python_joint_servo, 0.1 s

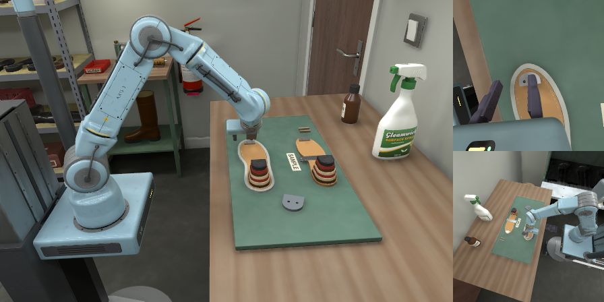R joints -20 31 -14 106 37 61 47, 542 191 51, 1 54 -84, 100 -2 0, 45. Torso joints 572. Base. Camera 456 -762 584, 0 85 -52, 100 -3 -4
arm.servo_j([-0.355, 0.536, -0.239, 1.852, 0.644, 1.061, 0.814])
arm.gripper.move(0.045)
torso.move(0.572)
base.move(0.000, 0.000, 0.000)

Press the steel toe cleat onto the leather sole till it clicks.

arm.servo_j([-0.340, 0.568, -0.240, 1.798, 0.624, 1.090, 0.818])
